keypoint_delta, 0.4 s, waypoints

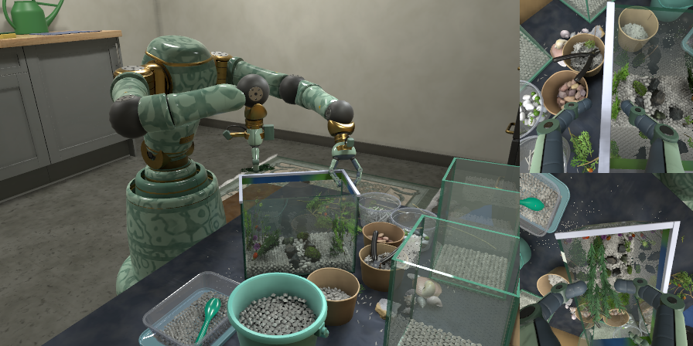R -21 332 839, 0 100 1, -2 -1 100, 22, tips 0 -21 85, 0 11 85. L 190 393 890, 3 82 -57, -100 0 -4, 26, tips 0 19 97, 0 -18 97. Camera 578, -1 38 93, 100 4 0

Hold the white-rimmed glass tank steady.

R595510521492500515508501484t500506497i500492497 L500500500496500500505500501t500500500i500500500
